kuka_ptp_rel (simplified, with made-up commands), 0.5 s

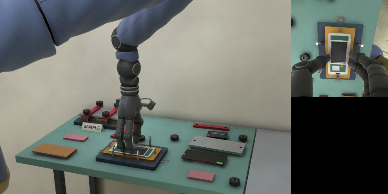R joints 110 17 -124 116 -58 6 -22, 630 -6 852, 0 -1 -100, -89 -46 1, 52, tips 0 -38 177, 15 37 178, -15 36 178. Torso joints 667. Base. Camera -56 -875 1376, 62 72 -31, 75 -66 -2

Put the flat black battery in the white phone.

PTP_REL {A1 2.50, A2 1.79, A3 -1.36, A4 -8.57, A5 -0.34, A6 6.63, A7 -10.89}
GRIP(52.0)
SET_torso({t1 -1.4})
